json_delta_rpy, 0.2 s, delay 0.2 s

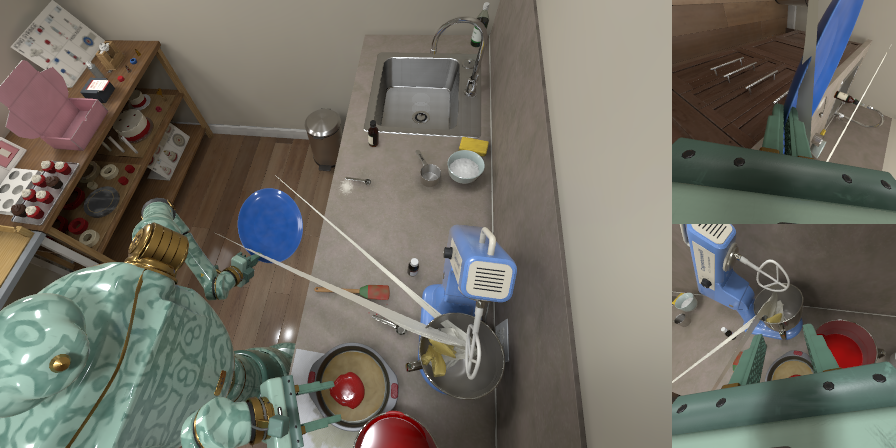R 460 14 1409, 75 34 -57, 41 -91 0, 46. L 49 424 976, 25 78 -57, 18 54 82, 4. Base. Camera 557 25 2130, -19 43 -88, 98 19 -12

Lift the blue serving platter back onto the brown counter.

{"left": {"position": {"x": 26.0, "y": 1.2, "z": 6.3}, "rotation": {"roll": 3.2, "pitch": -2.2, "yaw": -2.4}, "grip": 0.00}}
